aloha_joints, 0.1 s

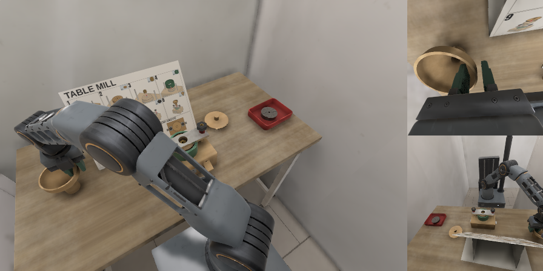R joints -35 41 77 0 62 35, 509 314 102, 1 0 -100, 1 -100 0, 26. Torso joints 488. Base. Camera 7 128 662, 56 -33 -76, -51 -86 0
[-0.612, 0.716, 1.338, -0.006, 1.084, 0.610, 0.28, 0.488, 0.000, 0.000, 0.000]

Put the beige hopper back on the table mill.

[-0.612, 0.716, 1.338, -0.006, 1.084, 0.610, 0.00, 0.488, 0.000, 0.000, 0.000]
